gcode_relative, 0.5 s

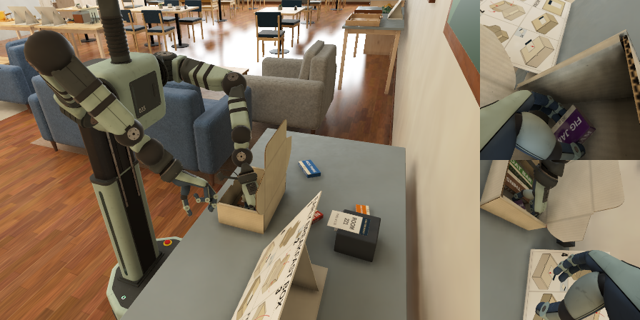R 473 -288 195, 28 -32 -91, 76 65 1, 43, tips 13 11 105, 20 67 105, 5 67 106, -8 34 55. L 534 -77 18, -1 0 -100, -70 71 0, 40, tips 13 -10 105, 20 -63 106, 6 -63 105, -9 -36 47. Base. Camera 854 -871 761, -35 78 -52, 92 38 -4

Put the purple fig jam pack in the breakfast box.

T2 G91 G1 X-0.1 Y0.0 Z3.3 A0.0 B0.0 C0.0 S53.5
T2 M100 (thumb) 0.3 5.7 0.1
T2 M100 (index) 0.2 -8.9 0.2
T2 M100 (middle) 0.1 -7.8 1.2
T2 M100 (ring) 0.0 1.0 4.1
